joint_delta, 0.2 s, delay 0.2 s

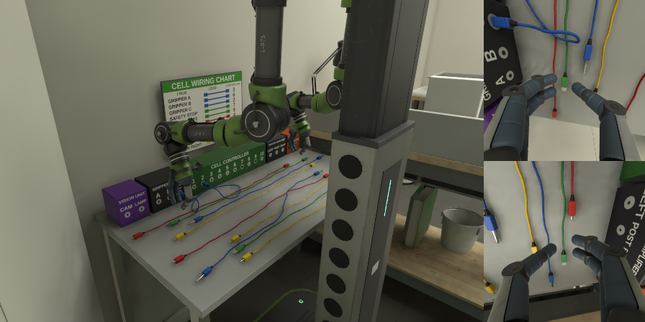R joints 21 -4 87 -16 -110 -26, 366 -361 878, 14 -3 -99, 99 7 14, 23, tips 0 -21 145, 12 19 146, -12 20 147. L joints 14 -7 89 -11 -112 -16, 362 311 878, 15 5 -99, -99 3 -15, 22, tips 0 20 145, 12 -19 147, -12 -19 146. Torso joints 826. Base. Camera -433 814 1397, 65 -65 -38, -71 -70 -2

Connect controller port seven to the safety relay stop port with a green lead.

R496498504501498504499t500500500i500500500m500500500 L505501499497501495501t500500500i500500500m500500500 B507428500
